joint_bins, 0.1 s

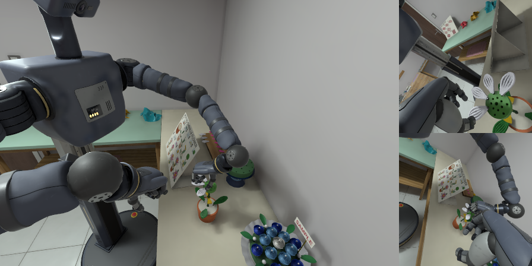R joints 86 62 -85 112 115 -65 -46, 440 -181 404, 0 1 -100, 0 100 1, 17, tips 15 24 124, 16 69 125, 6 43 74, -10 40 66, -21 39 60. L joints 81 6 -104 50 120 -103 -152, 508 57 254, -8 -15 -99, 98 -21 -4, 20, tips 14 -22 124, 15 -72 126, 6 -43 74, -10 -40 66, -21 -39 60. Torso joints 875. Base. Camera 664 -408 802, -30 79 -53, 92 38 5

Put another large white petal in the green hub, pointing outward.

128 128 128 128 128 128 128 46 128 128 128 128 128 128 128 128 128 128 128 128 128 128 128 129 142 130 145 134 142 148 54 128 128 128 128 128 128 128 128 128 128 128 128 128 128 128 128 128 128 128
